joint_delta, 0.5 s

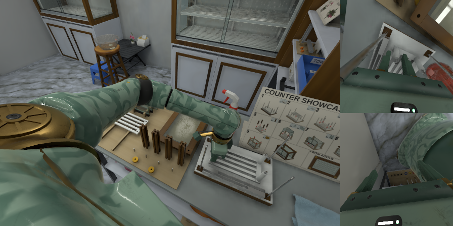R joints -38 9 -10 75 10 -39 5, -9 -254 641, 1 0 -100, -32 95 -1, 110. L joints 68 32 -93 90 95 -89 30, 445 152 950, 0 0 -100, 84 54 0, 30. Torso joints 477. Base. Camera 87 56 1518, 51 49 -71, 69 -72 0

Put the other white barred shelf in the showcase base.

L575525508567589428554500 B500500500
